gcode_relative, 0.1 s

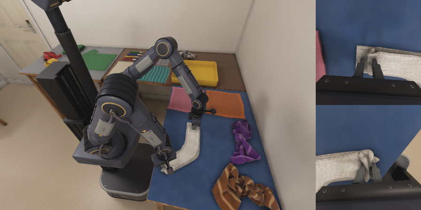R 345 -192 815, 3 2 -100, -86 -50 -3, 16. L 502 67 818, 0 0 -100, -3 -100 0, 19. Base. Camera 387 -501 1589, -13 68 -72, 99 13 -5

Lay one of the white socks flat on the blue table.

T1 G91 G1 X1.4 Y1.2 Z0.0 A0.0 B0.0 C0.0 S8.2
T2 G91 G1 X0.0 Y0.0 Z0.0 A0.0 B0.0 C0.0 S18.9
